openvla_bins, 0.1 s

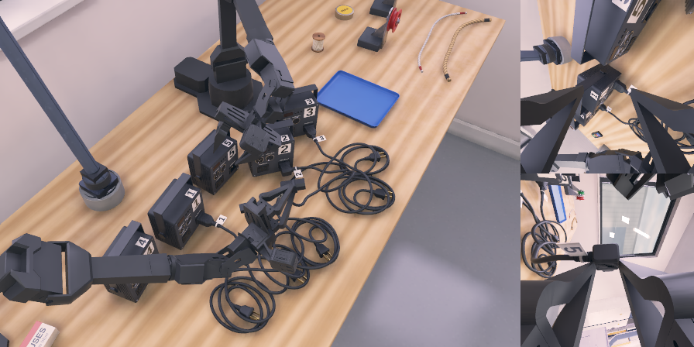R 62 40 935, 67 -67 31, -17 -55 -82, 26. L -73 -40 1011, -55 64 53, 83 46 31, 55. Camera 928, 0 -63 -78

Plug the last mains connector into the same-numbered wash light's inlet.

128 128 128 128 128 128 63 122 123 132 138 149 129 214
